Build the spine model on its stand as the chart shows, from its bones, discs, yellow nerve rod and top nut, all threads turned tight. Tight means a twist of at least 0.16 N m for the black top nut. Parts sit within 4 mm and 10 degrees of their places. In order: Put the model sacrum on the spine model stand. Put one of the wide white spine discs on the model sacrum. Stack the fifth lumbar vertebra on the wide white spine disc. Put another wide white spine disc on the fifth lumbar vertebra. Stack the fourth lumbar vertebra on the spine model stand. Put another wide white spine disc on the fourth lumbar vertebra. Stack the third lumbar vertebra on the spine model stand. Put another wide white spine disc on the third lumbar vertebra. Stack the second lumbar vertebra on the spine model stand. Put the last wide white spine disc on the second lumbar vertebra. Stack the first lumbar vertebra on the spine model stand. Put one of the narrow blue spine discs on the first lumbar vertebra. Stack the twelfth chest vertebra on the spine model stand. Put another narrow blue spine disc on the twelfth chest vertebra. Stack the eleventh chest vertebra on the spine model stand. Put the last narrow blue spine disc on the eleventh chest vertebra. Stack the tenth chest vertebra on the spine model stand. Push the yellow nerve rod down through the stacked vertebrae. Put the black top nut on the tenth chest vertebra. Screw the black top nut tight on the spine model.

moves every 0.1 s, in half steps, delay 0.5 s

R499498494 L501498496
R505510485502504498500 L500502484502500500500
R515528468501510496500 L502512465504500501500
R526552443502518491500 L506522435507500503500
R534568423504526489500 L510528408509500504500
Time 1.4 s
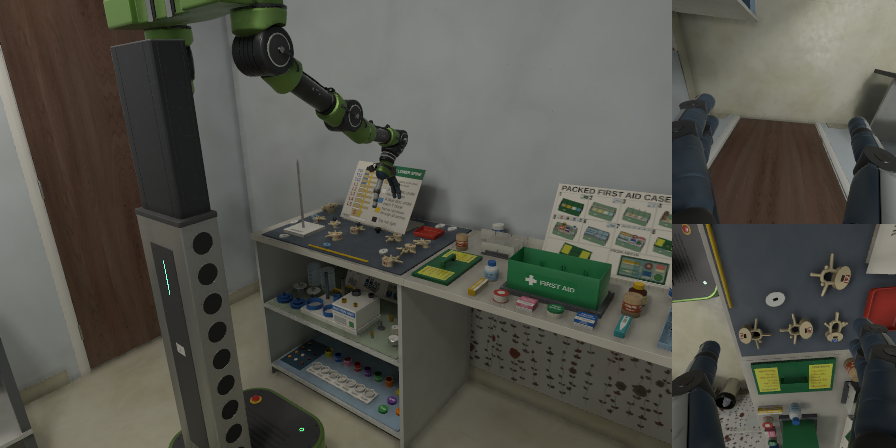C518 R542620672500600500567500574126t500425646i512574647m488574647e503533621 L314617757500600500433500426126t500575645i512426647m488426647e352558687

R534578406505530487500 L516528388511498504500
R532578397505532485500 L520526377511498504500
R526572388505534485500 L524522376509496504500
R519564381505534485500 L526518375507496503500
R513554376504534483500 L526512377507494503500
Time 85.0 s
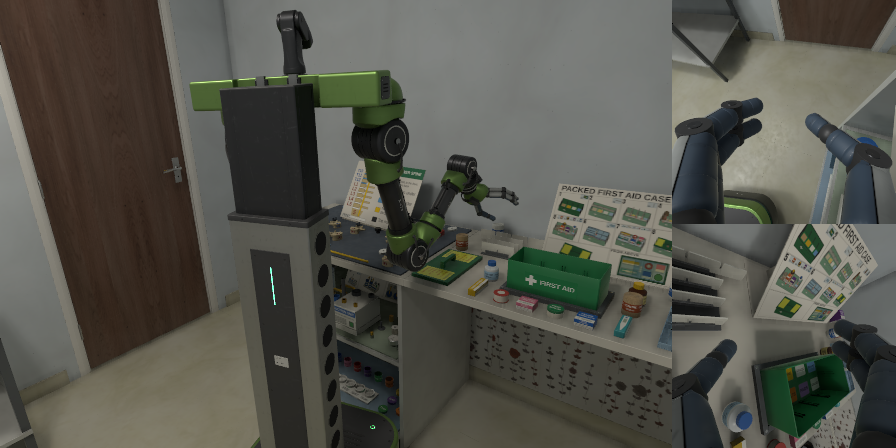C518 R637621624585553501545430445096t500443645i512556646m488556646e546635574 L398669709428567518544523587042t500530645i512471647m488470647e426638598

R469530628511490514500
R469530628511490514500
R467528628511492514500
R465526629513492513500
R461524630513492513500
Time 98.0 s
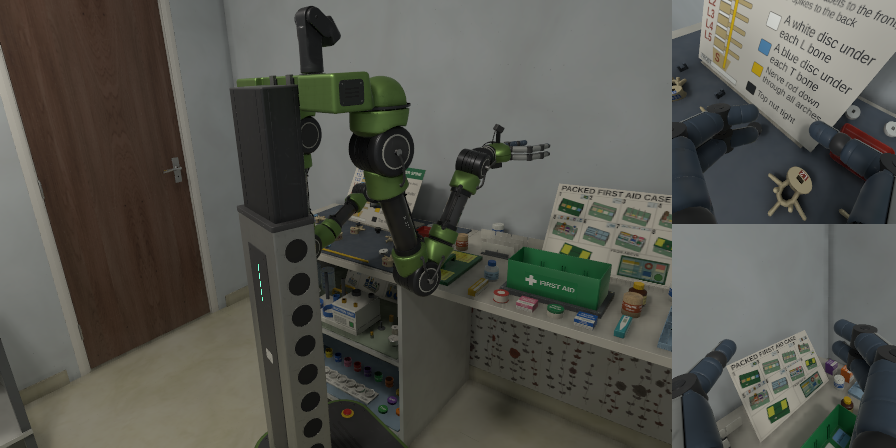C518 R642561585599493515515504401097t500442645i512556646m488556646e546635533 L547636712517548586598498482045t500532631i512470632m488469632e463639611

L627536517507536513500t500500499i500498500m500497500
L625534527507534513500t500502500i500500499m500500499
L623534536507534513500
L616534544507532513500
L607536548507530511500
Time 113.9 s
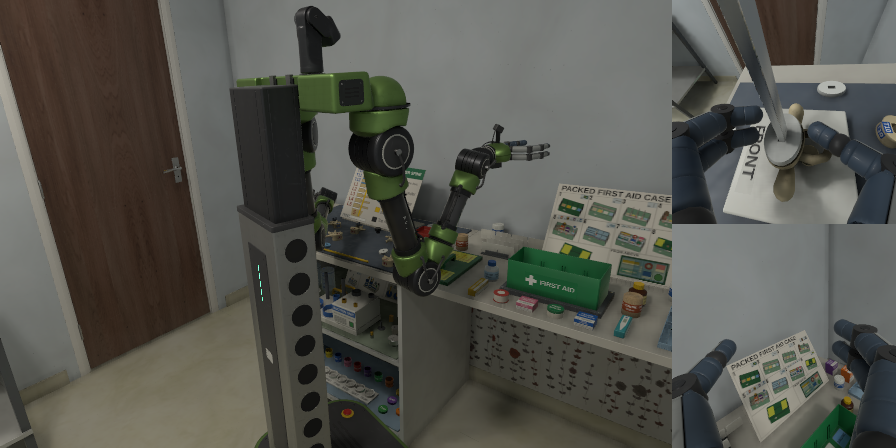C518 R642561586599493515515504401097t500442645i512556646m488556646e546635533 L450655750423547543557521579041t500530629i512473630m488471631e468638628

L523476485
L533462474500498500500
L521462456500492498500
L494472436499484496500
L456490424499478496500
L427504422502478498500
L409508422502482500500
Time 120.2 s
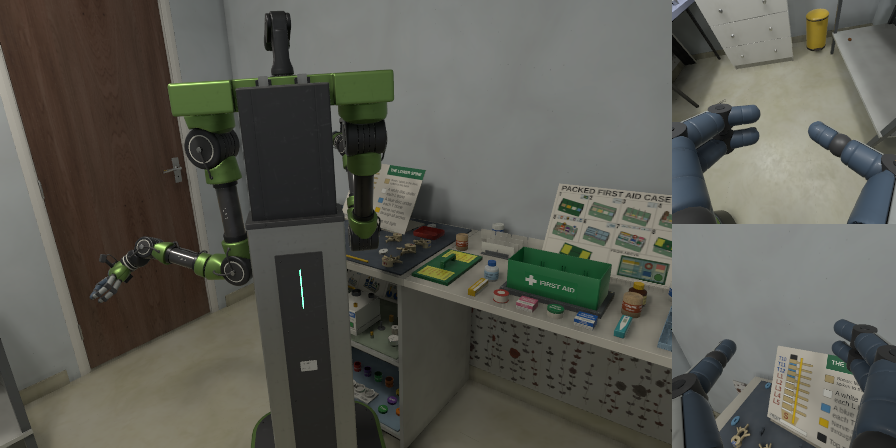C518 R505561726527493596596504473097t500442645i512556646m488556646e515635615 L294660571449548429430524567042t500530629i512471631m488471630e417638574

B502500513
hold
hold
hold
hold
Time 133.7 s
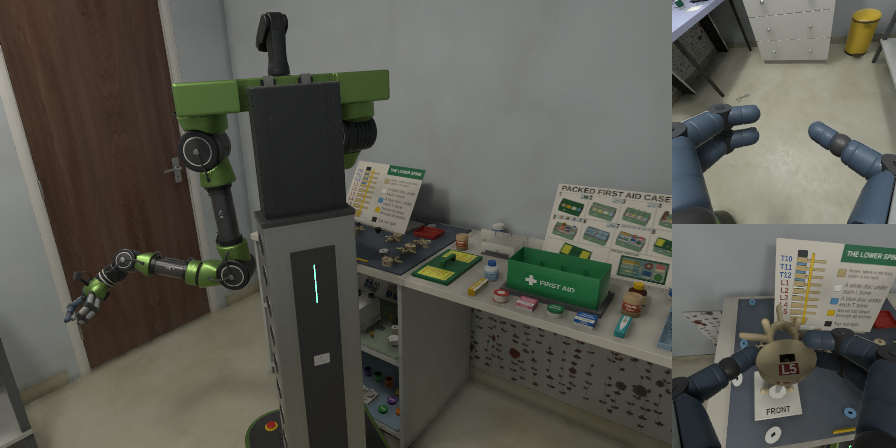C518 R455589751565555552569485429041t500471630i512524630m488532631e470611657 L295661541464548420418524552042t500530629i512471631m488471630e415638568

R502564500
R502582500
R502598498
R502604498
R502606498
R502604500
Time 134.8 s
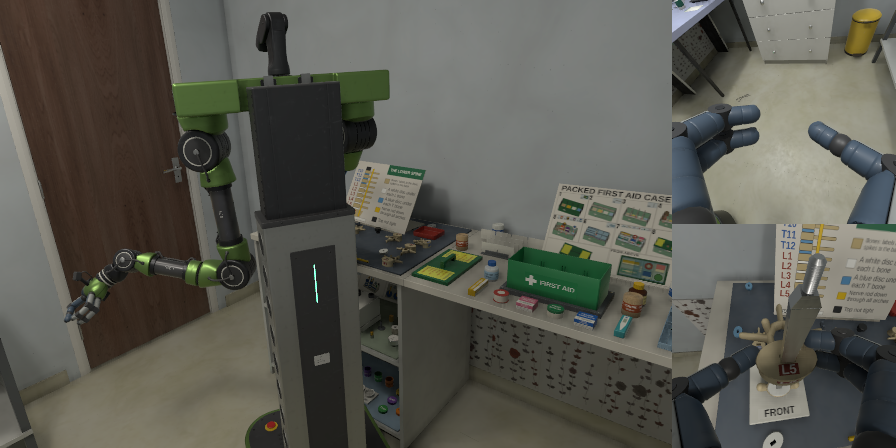C518 R455611751565555552569485429041t500471630i512524630m488532631e475620649 L295661541464548420418524552042t500530629i512471631m488471630e415638568

R502592500
R502574500
R502558498
R502536498
R502522498
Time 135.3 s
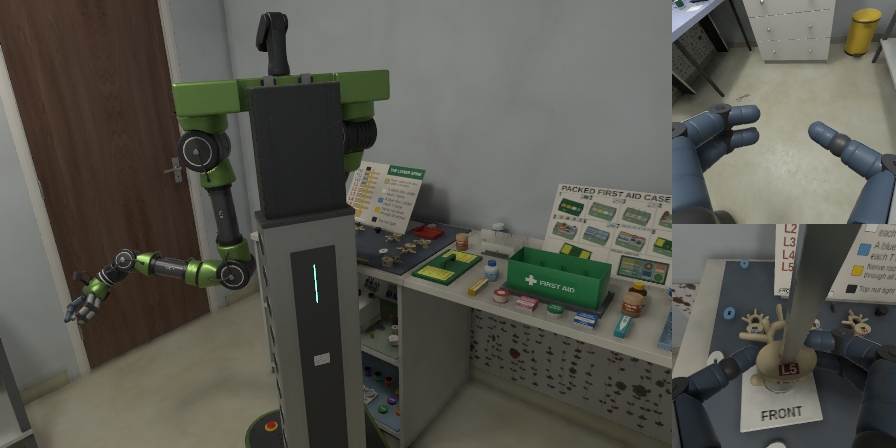C518 R455634751565556552569485429041t500471630i512524630m488532631e480625643 L295661541464548420418524552042t500530629i512471631m488471630e415638568

R502510500
hold
hold
hold
hold
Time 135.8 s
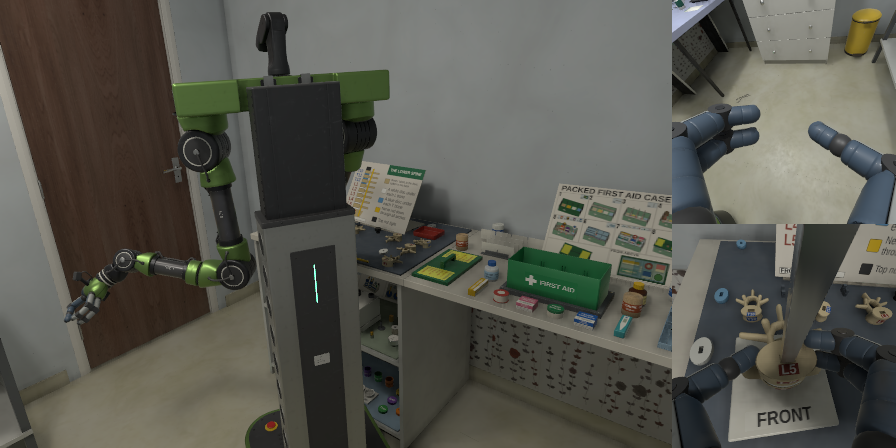C518 R455649751565556552570485430041t500471630i512524630m488532631e482627641 L295661541464548420418524552042t500530629i512471631m488471630e415638568

Rt500502499m500495499
R502500498t500499500m500499500
Rt500498500i500502500m500501502
Rt500497500i500503500m500503504
Rt500497501i500505500m500502505
Rt500494506i500510507m500503508
Rm500503505
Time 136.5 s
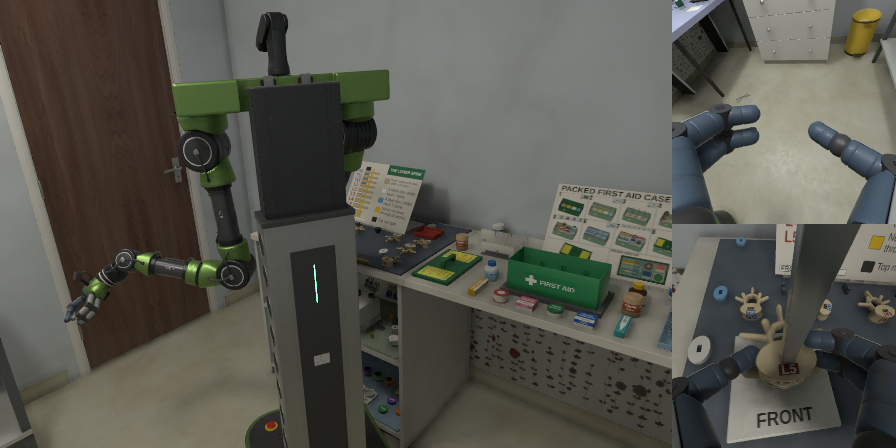C518 R455650751565556552570485430041t500470630i512524630m488533632e482627640 L295661541464548420418524552042t500530629i512471631m488471630e415638568

Ri500507505m500500499
R502498500i500503502
hold
hold
hold
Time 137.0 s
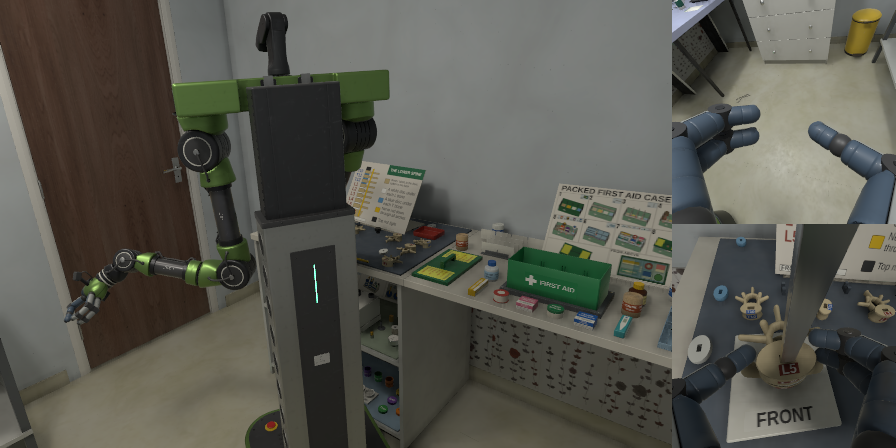C518 R455651751564556552570485430053t500464633i512532633m488537639e482627640 L295661541464548420418524552042t500530629i512471631m488471630e415638568

R499494496
R494488491
R484468485502502500500
R475440481504504499500
R476410483506506499500
R488386492510510500500
R504372501512514499500
R520368508515516501500
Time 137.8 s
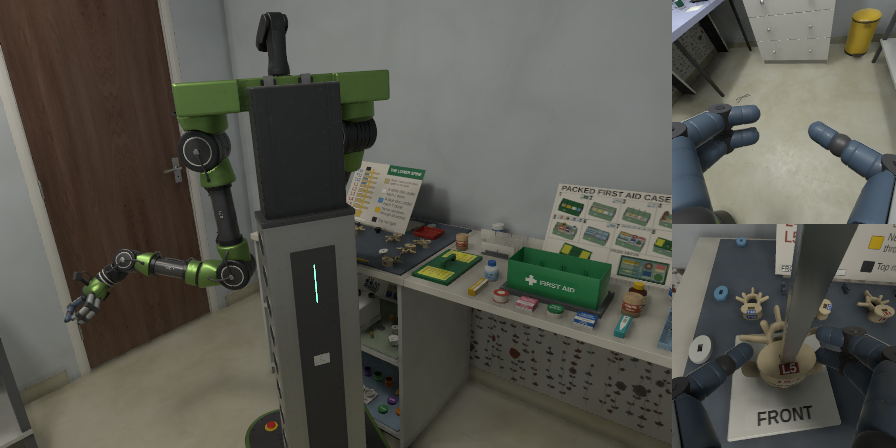C518 R454650751564556552570485430057t500462636i512537637m488536637e482627640 L295661541464548420418524552042t500530629i512471631m488471630e415638568

R531366510515518501500
R539370510515518501500
R546370506516520500500
R551372501515520503500
R556374496515522503500
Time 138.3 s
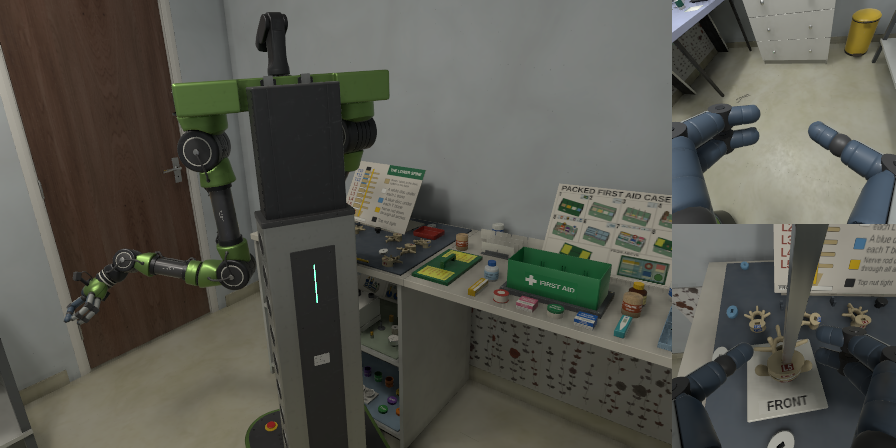C518 R451635748567553552567488427057t500462636i512537637m488536637e477624642 L295661541464548420418524552042t500530629i512471631m488471630e415638568

R562376492515522505500
R569380487513522505500
R576384483514524507500
R581390478512524510500
R588396472510524510500
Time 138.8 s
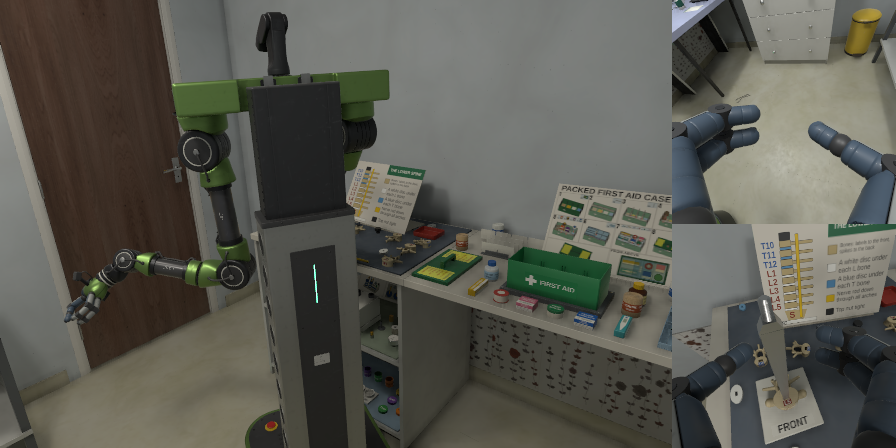C518 R458605750573548548556498417057t500462636i512537637m488536637e474619649 L295661541464548420418524552042t500530629i512471631m488471630e415638568

R595406467511524512500
R602416463509524512500
R612432461507522515500
R622450459506518517500
R626478460504512518500
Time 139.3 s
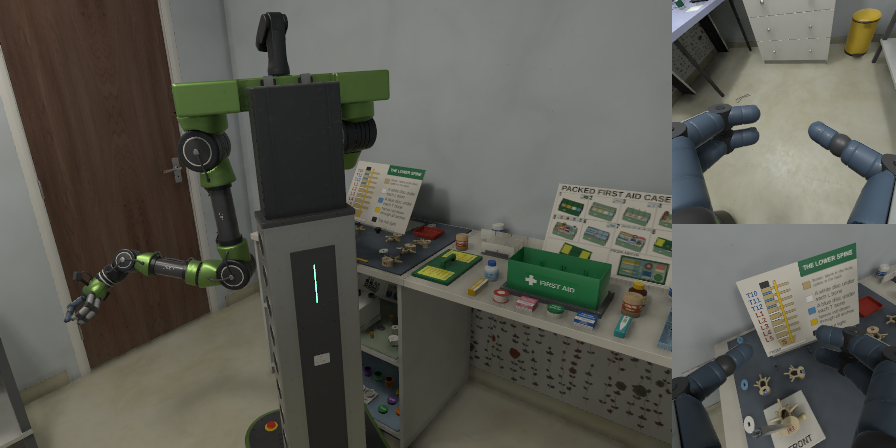C518 R472580748578547541542509409057t500462636i512537637m488536637e472613657 L295661541464548420418524552042t500530629i512471631m488471630e415638568

R629506465502504516500
R626534470497496515500
R620556475495490513500
R612574477492486512500
R605586477490484510500
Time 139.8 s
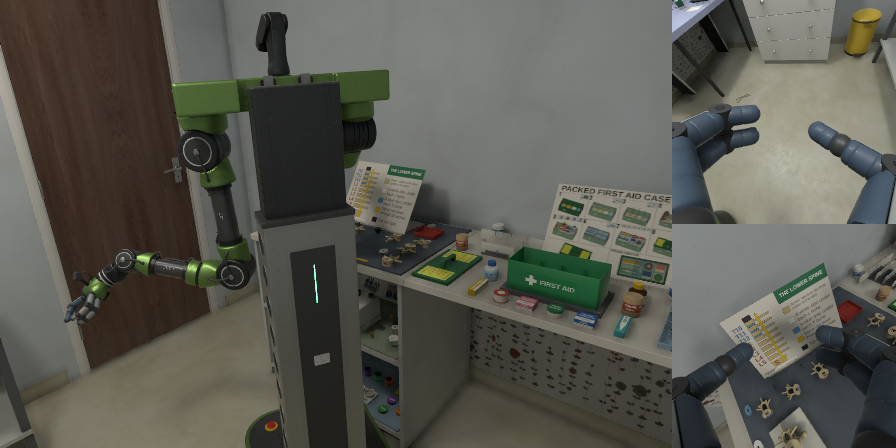C518 R491565741579552532527517405057t500462636i512537637m488536637e477609664 L295661541464548420418524552042t500530629i512471631m488471630e415638568

R599592474490482512500
R594596471489480513500
R591596467487480513500
R588598464487480515500
R589596460487482515500
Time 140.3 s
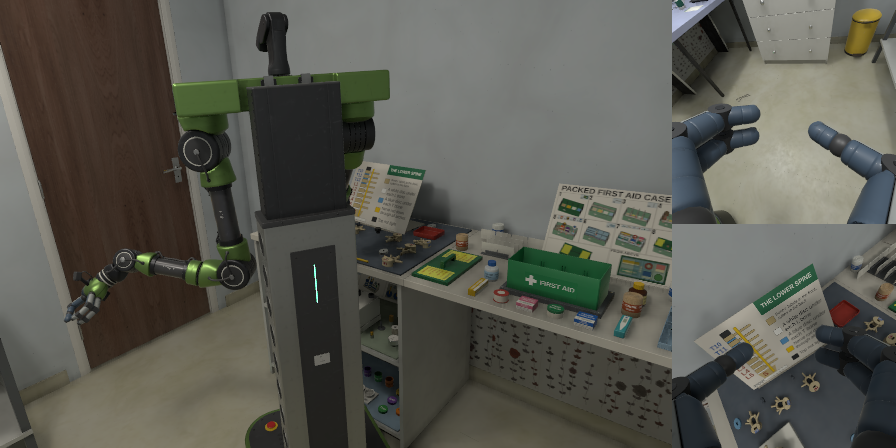C518 R519571734572562532526519405057t500462636i512537637m488536637e494617662 L295660541464548420418524552042t500530629i512471631m488471630e415638568

R591594457487484517500
R595586456487488517500
R599582457489490517500
R605578458489492517500
R610574459491494516500
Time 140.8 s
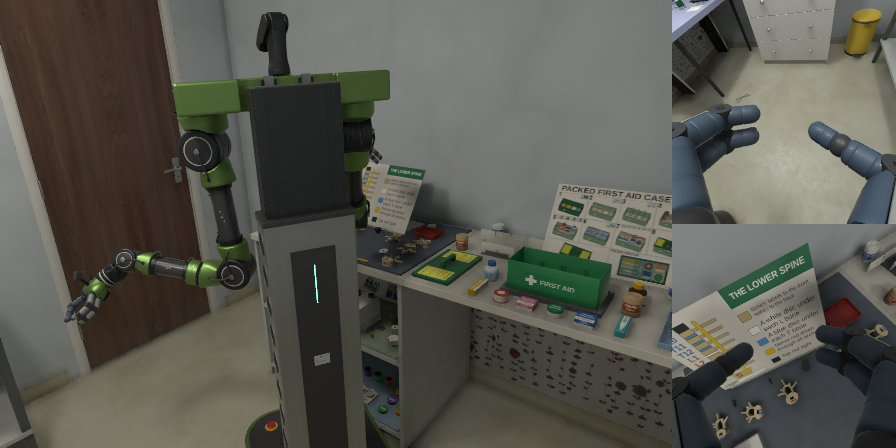C518 R538591728561571536538514408057t500462636i512537637m488536637e510628648 L295660541464548420418524552042t500530629i512471631m488471630e415638568

R612570461491496516500
R615566462491498516500
R615566466491500516500
R616566470493500516500
R618566478494500518500
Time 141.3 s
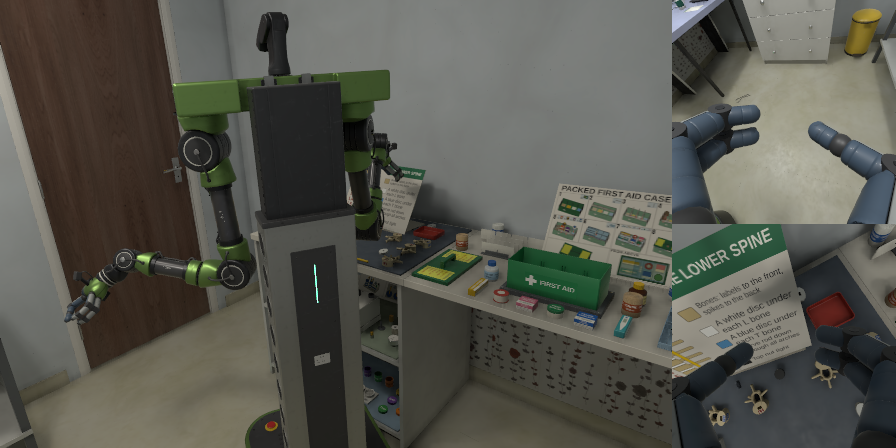C518 R556608721550579535544511411057t500462636i512537637m488536637e520633633 L295660541464548420418524552042t500530629i512471631m488471630e415638568

R618566486492498518500
R613568500488496521500
R602568516487494523500
R584566535485492524500
R560560550482488522500
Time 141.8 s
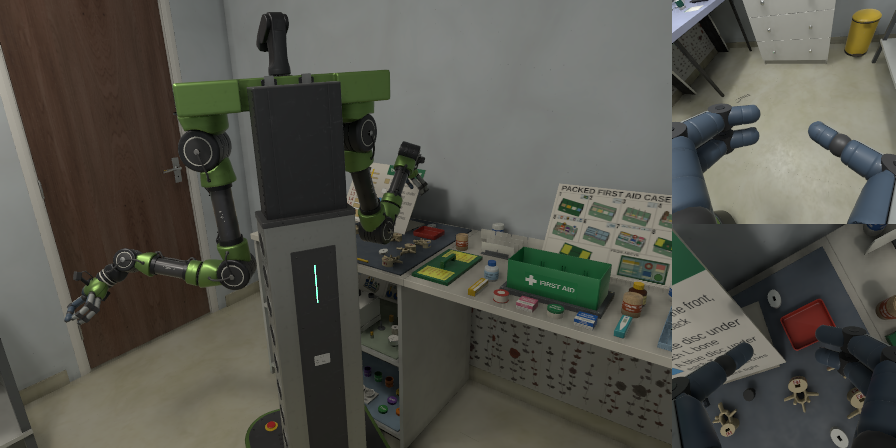C518 R582625713538588530545511411057t500462636i512537637m488536637e528633628 L295660541464548420418524552042t500530629i512471631m488471630e415638568

R537552564480486521500
R514546573478484521500
R495542577476482520500
R476540577475482518500
R466544569478482513500
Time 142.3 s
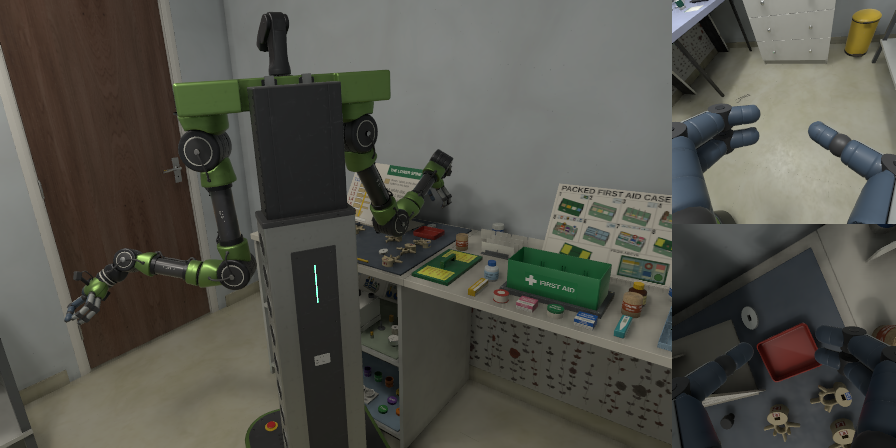C518 R604640714522595523546511412057t500462636i512537637m488536637e542627633 L295660541464548420418524552042t500530629i512471631m488471630e415638568

R465550553482486510500
R471544533489490507500
R481526516
R491510506498498500500
hold
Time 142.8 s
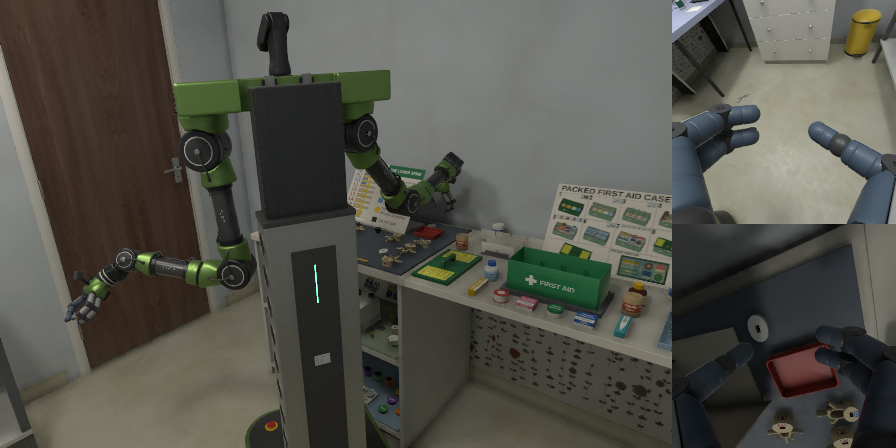C518 R607651729505599509555504416057t500462636i512537637m488536637e554614649 L295660541464548420418524552042t500530629i512471631m488471630e415638568

hold
hold
hold
hold
R499496496
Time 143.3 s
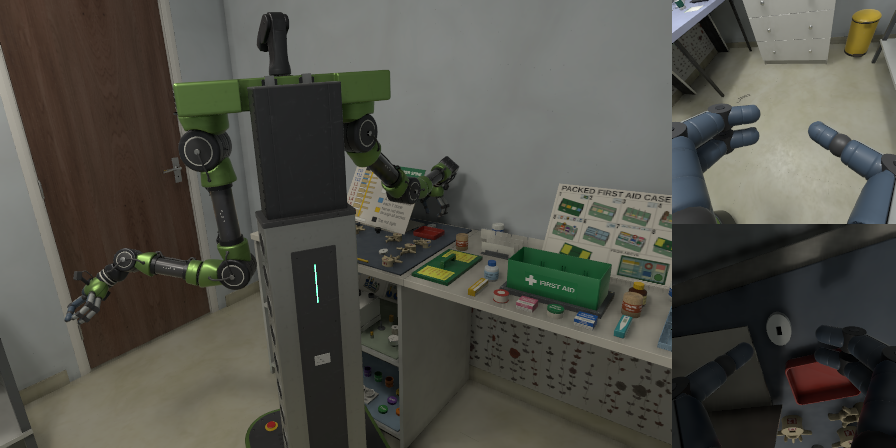C518 R602659736500600500560500420057t500462636i512537637m488536637e556606657 L295660541464548420418524552042t500530629i512471631m488471630e415638568

R497496497
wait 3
R491516498500496500500t500504494i500496494m500496494
R485536499500492500500t500505494i500495494m500495494
R484554500500490500500t500505495i500495495m500495495
R488560501t500502499i500501500m500501500
R494556499t500502499i500499499m500499499
R498546498t500502499i500497499m500497499
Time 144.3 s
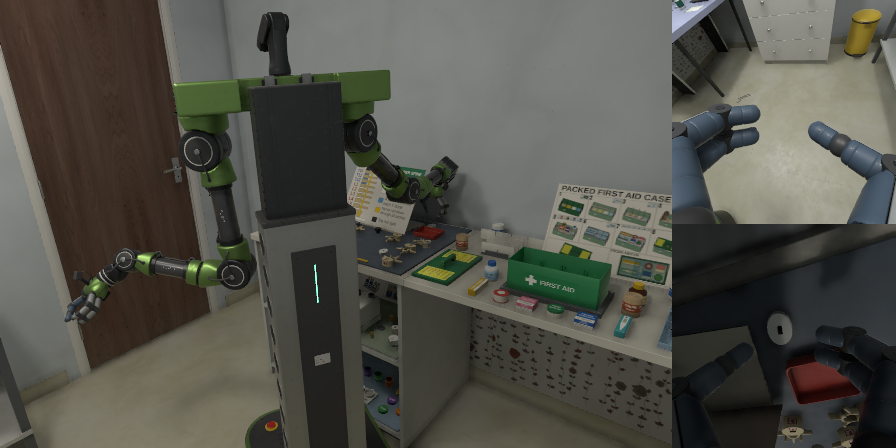C518 R602659736500600500560500420057t500462636i512537637m488536637e556607657 L295660541464548420418524552042t500530629i512471631m488471630e415638568

R500532498t500501500i500499500m500499500
R500522498t500504498i500496499m500496499
Rt500501500i500499500m500499500
Rt500504499i500497499m500497499
Rt500499501i500499500m500500501
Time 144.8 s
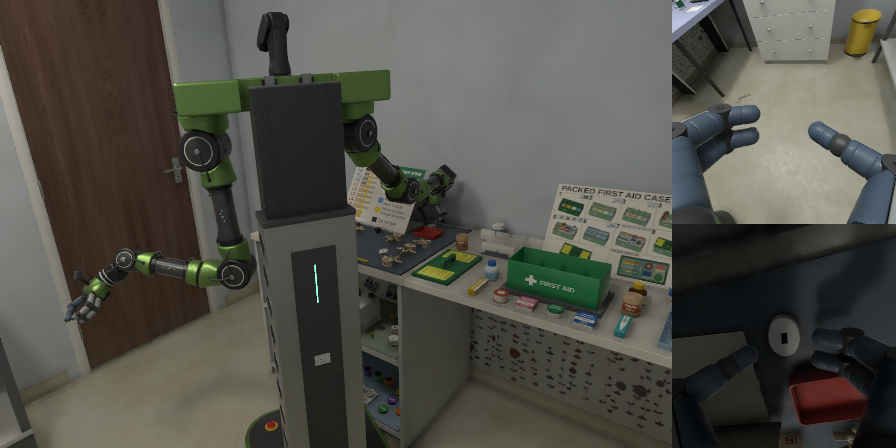C518 R599669737500600499564500423047t500468630i512532632m488532631e555607657 L295660541464548420418524552042t500530629i512471631m488471630e415638568

Ri500499500
Ri500501500m500501500
hold
Rt500508500i500492500m500491499
R498500498t500501500i500499500m500499500
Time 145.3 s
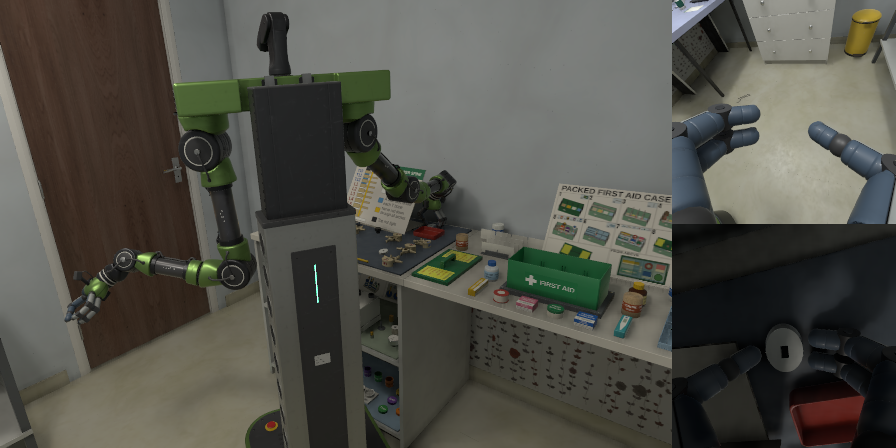C518 R599674737500600500564500423040t500472629i512529630m488528630e555606658 L295660541464548420418524552042t500530629i512471631m488471630e415638568

Rt500503499i500498500m500498500
R499502496t500503499i500498500m500498500
Ri500497499
Ri500497499
hold
Rt500503500
hold
Ri500498500
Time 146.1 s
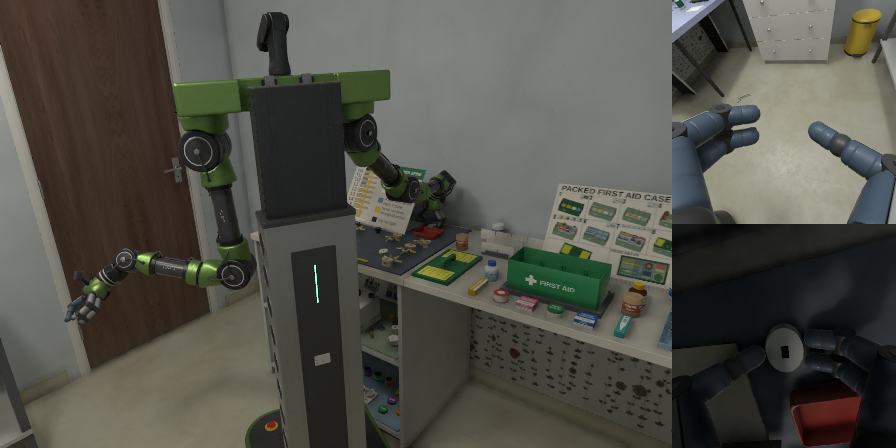C518 R599674737500600500564500423034t500475628i512525631m488525630e555606658 L295660541464548420418524552042t500530629i512471631m488471630e415638568

Rt500503499m500498499
hold
hold
R499492496
R501480496
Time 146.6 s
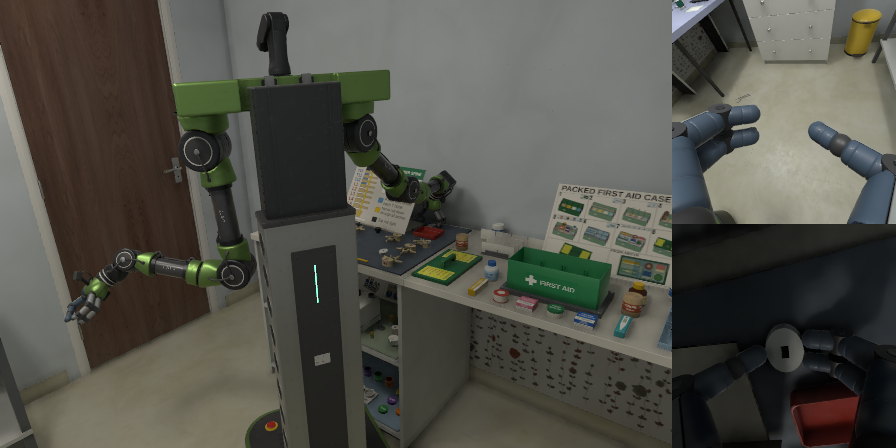C518 R599674737500600500564500423030t500476629i512524630m488524630e555606658 L295660541464548420418524552042t500530629i512471631m488471630e415638568

R506458489504500501500
R513440477509502502500
R526442443519504504500
R537452410528506506500
R536468383536508506500
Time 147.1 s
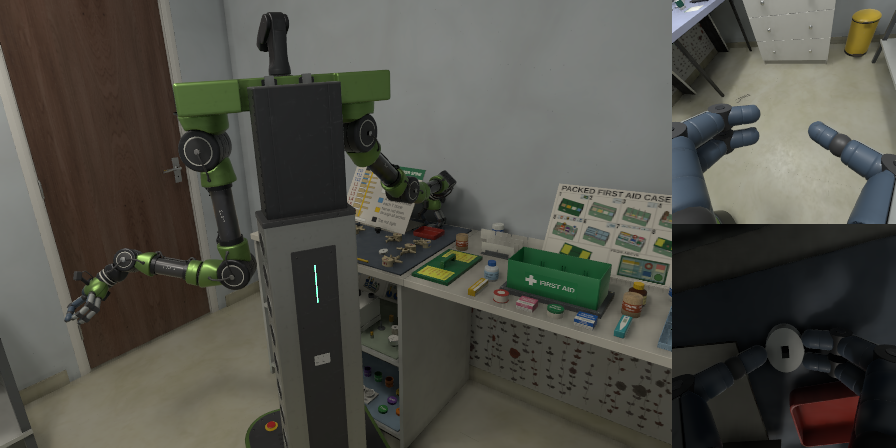C518 R599674736500600500564500423030t500477629i512524630m488523630e555606658 L295660541464548420418524552042t500530629i512471631m488471630e415638568

R524474370542508503500
R500474371545506500500
R473472379546504496500
R437472401547500492500
R406474427545498490500
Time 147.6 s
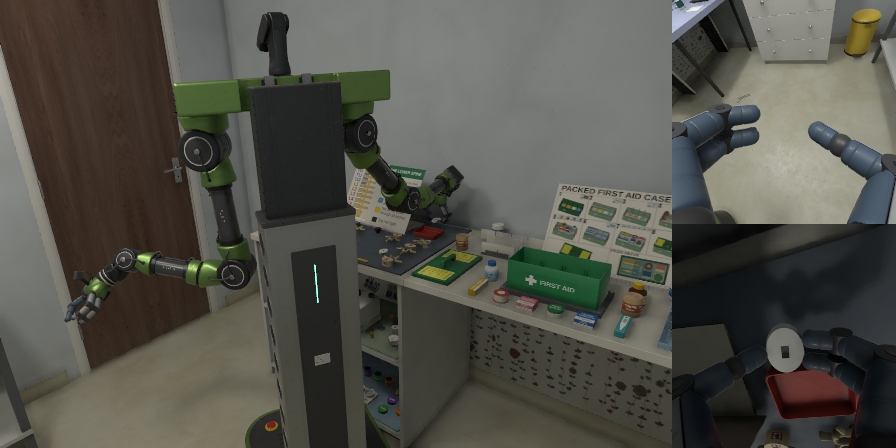C518 R604664727498599512562510422030t500477629i512524630m488523630e554613649 L295660541464548420418524552042t500530629i512471631m488471630e415638568

R383478463539496489500
R369484490531494491500
R366492514523492493500
R364496526517492494500
R366500534511492495500
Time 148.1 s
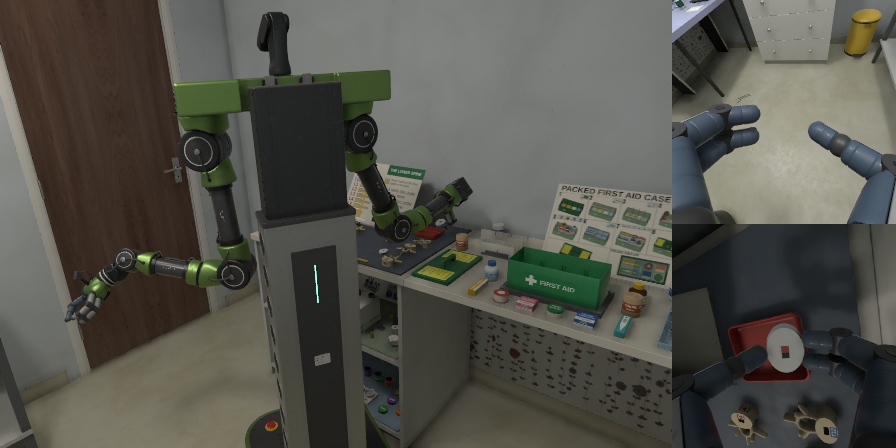C518 R600659704501590543560534428030t500477629i512524630m488523630e542630624 L295660541464548420418524552042t500530629i512471631m488471630e415638568

R367502538503490497500
R368502542496490499500
R371502545487490499500
R372504549477490499500
R372506551469490501500
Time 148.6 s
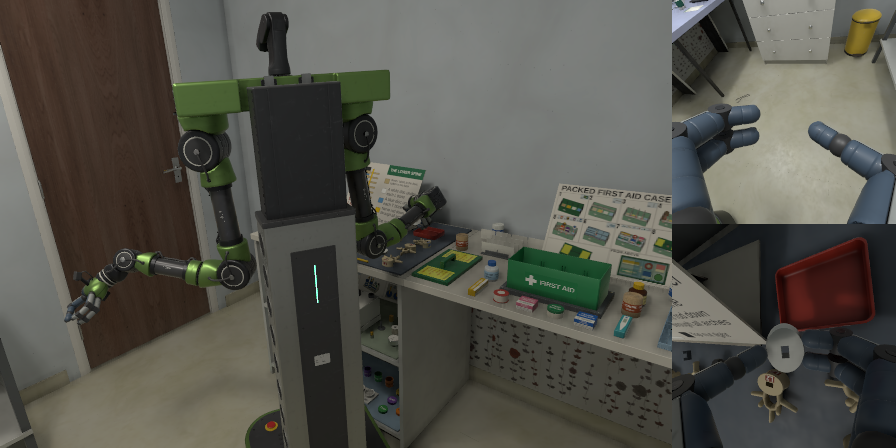C518 R573656705504581559566542438030t500477629i512524630m488523630e518638610 L295660541464548420418524552042t500530629i512471631m488471630e415638568

R372510549464490502500
R370514543458492503500
R368516533456492504500
R366518526454494504500
R368526513455496502500
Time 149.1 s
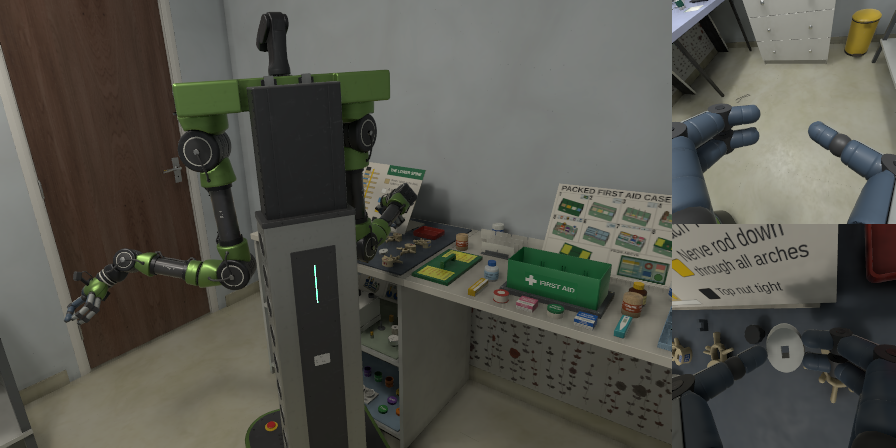C518 R546657714502585552571536439030t500477629i512524630m488523630e510639605 L295660541464548420418524552042t500530629i512471631m488471630e415638568

R372530506457498499500
R391538500465500498500
R415542496473500498500
R443542494483500498500
R468538495489500498500
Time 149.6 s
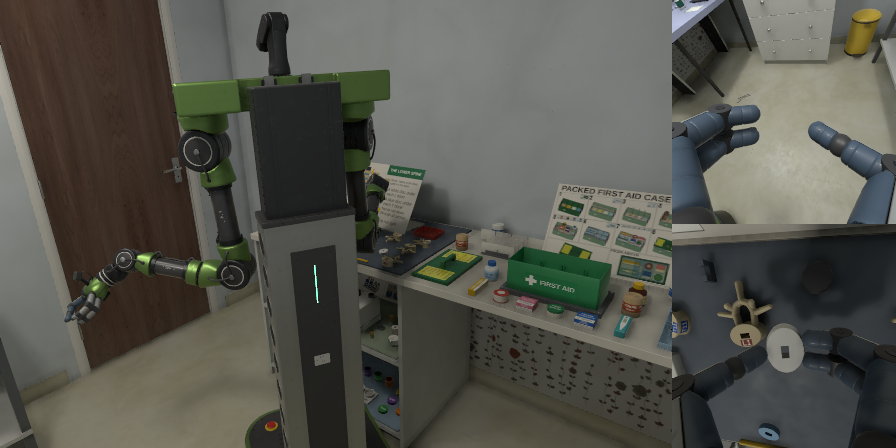C518 R519661722498597524573518434030t500477629i512524630m488523630e513638616 L295660541464548420418524552042t500530629i512471631m488471630e415638568

R485530495
R493524497
hold
R500506498
hold
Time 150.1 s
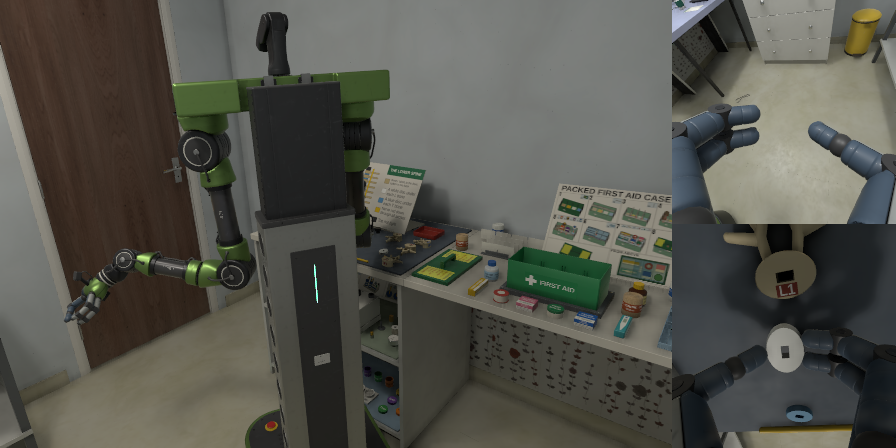C518 R499670722500600502574501432030t500477629i512524630m488523630e510636625 L295660541464548420418524552042t500530629i512471631m488471630e415638568

hold
hold
hold
hold
R504500499
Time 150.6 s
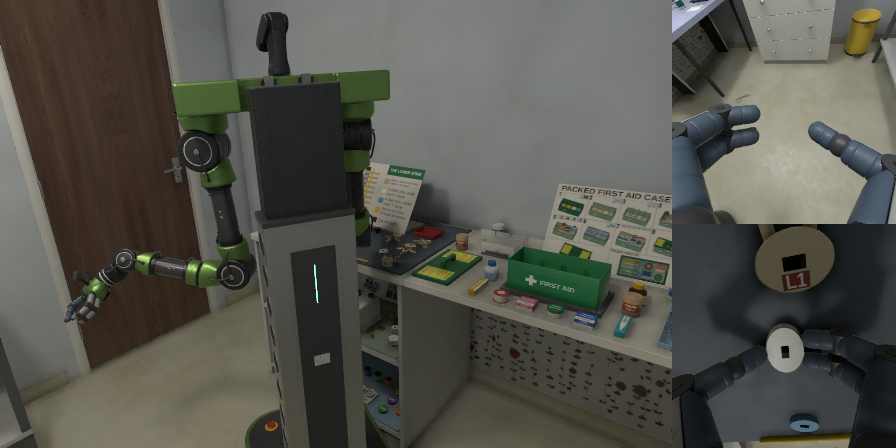C518 R498674722500600500574500432030t500477629i512524630m488523630e510636625 L295660541464548420418524552042t500530629i512471631m488471630e415638568

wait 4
Rt500501500i500499500m500499500
Rt500501500i500499500m500499500
Rt500498500i500502500m500502500
Rt500497500i500503500m500503500
Rt500496500i500505500m500505500
Rt500496500
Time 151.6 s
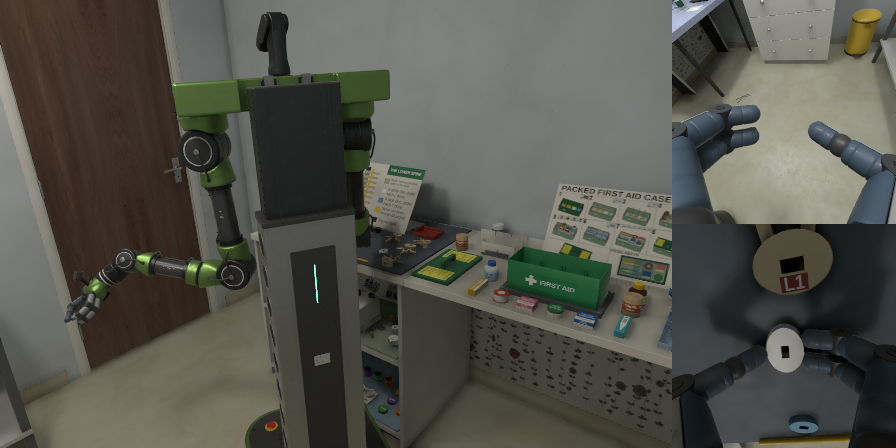C518 R498674722500600500574500432030t500477629i512524631m488523630e510636625 L295660541464548420418524552042t500530629i512471631m488471630e415638568

Rt500497500
Rt500498500
hold
hold
R500494498
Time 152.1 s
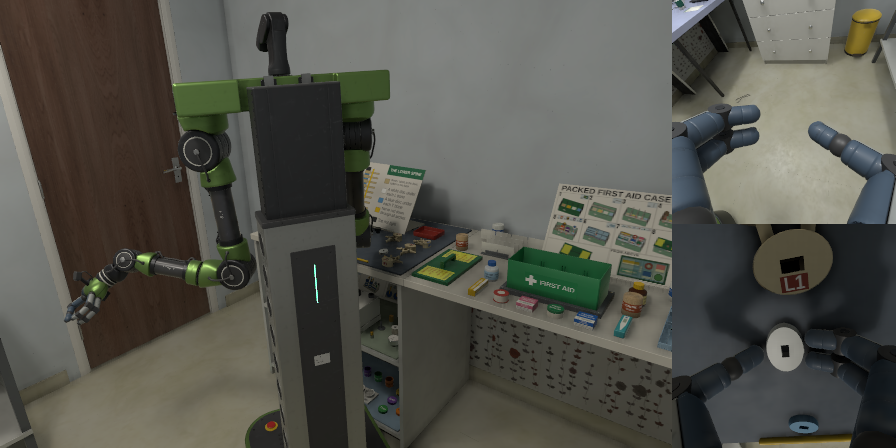C518 R498674722500600500574500432035t500474629i512526631m488526630e510636625 L295660541464548420418524552042t500530629i512471631m488471630e415638568

R500484498
R500464498502500498500
R498436498503502493500
R493430497509502486500
R489444496515502474500t500499501
R486468493521500467500
R486482493524500462500
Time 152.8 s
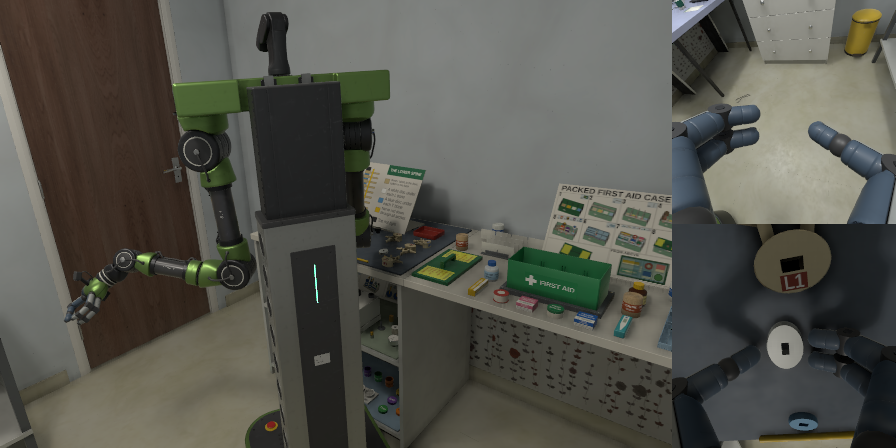C518 R498672722500600501574500433041t500471629i512529631m488529631e510636625 L295660541464548420418524552042t500530629i512471631m488471630e415638568

R488486490526500461500
R488486490528500461500
R486486491528500459500
R486486491528500459500
R488486490528502459500
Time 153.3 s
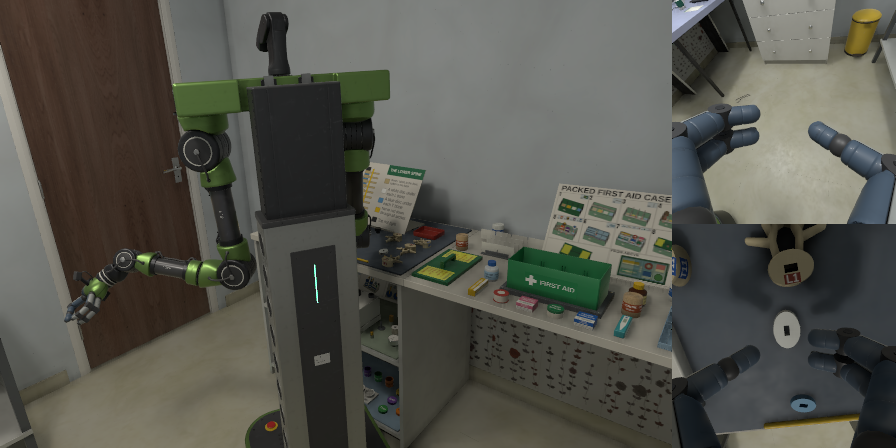C518 R497662721515598509573495432042t500470630i512529631m488529631e508636624 L295660541464548420418524552042t500530629i512471631m488471630e415638568

R490488490528500461500
R492488490528500461500
R492484490528498461500
R491482488528498461500
R489482486528498461500
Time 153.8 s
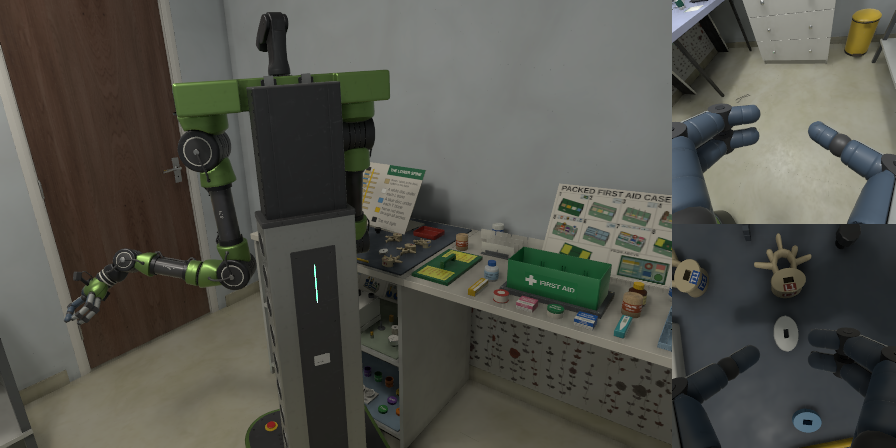C518 R494659720540588525571488430042t500469630i512529631m488529631e506638616 L295660541464548420418524552042t500530629i512471631m488471630e415638568

R496494491525498464500
R506516499520498471500
R513528503512498481500
hold
R506510501
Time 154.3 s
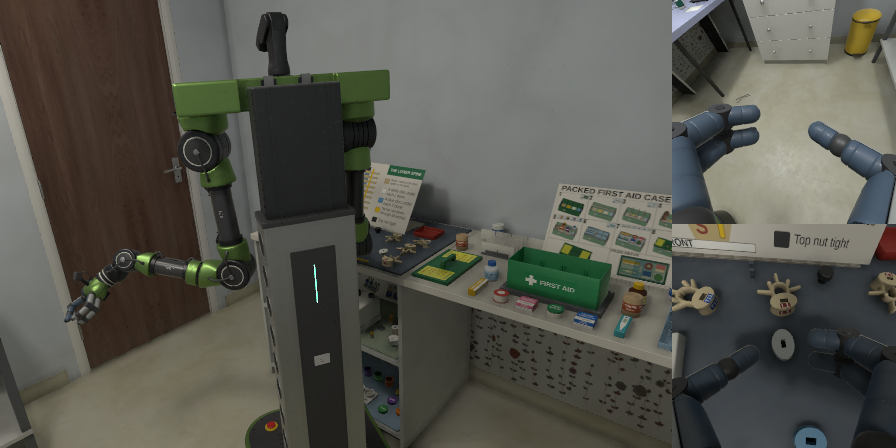C518 R493655719564564542566482427042t500469630i512529631m488529631e507639609 L295660541464548420418524552042t500530629i512471631m488471630e415638568

hold
hold
hold
R511516506502502500500
R519534512502504500500
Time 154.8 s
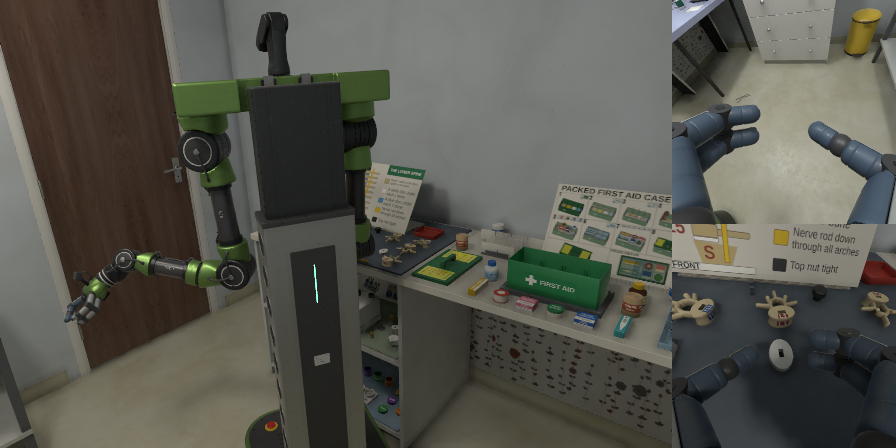C518 R494658719573547549564479426042t500469630i512529631m488529631e508639605 L295660541464548420418524552042t500530629i512471631m488471630e415638568

R526550517
R528554516
R526550515
R521540512
R516528509
R511520504
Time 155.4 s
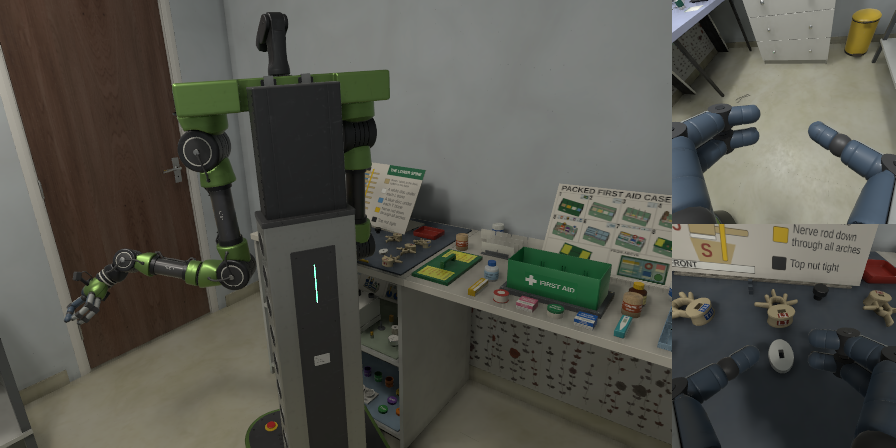C518 R495660720574547549563479425042t500469630i512529631m488529631e508639605 L295661541464548420418524552042t500530629i512471631m488471630e415638568

hold
hold
R502502500
hold
hold
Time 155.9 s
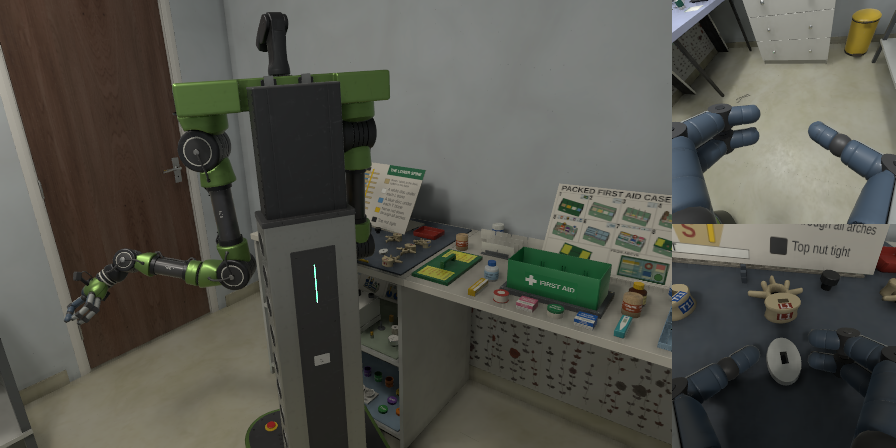C518 R500670723574547548562480424042t500469630i512529631m488529631e508639605 L295660541464548420418524552042t500530629i512471631m488471630e415638568

Rt500504500i500496500m500496500
Rt500505500i500495500m500490500
Rt500505500i500495500m500495500
Rt500505500i500495500m500495500
R503500497t500501500i500495500m500499500
Ri500499500
Rt500503498i500499499m500498499
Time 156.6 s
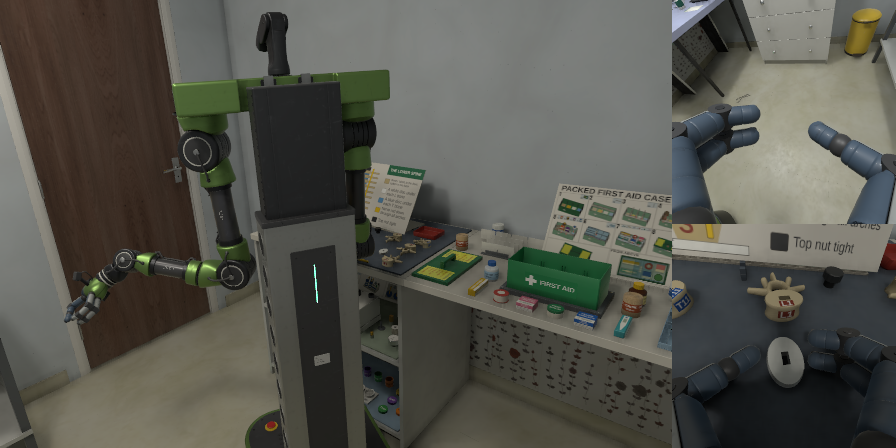C518 R500671723574547549562480424041t500470630i512528631m488528631e508639606 L295661541464548420418524552042t500530629i512471631m488471630e415638568

Rt500505497i500499498m500496498
Rt500506497i500498498m500495498
Rt500504499m500496499
Rt500505499m500495499
Ri500499500
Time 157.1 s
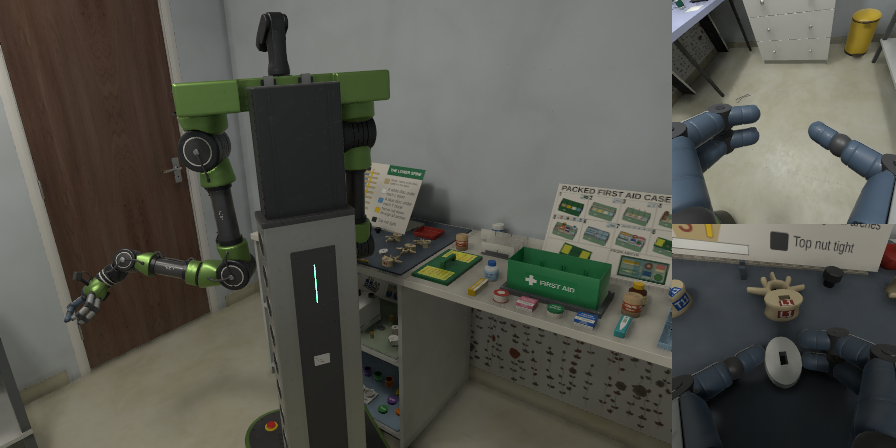C518 R500671723574547548562480424031t500474630i512521631m488523631e508639606 L295661541464548420418524552042t500530629i512471631m488471630e415638568

Rm500494498
Ri500498500
hold
R502494500t500502500i500501501m500495499
R502488500t500501500m500496499
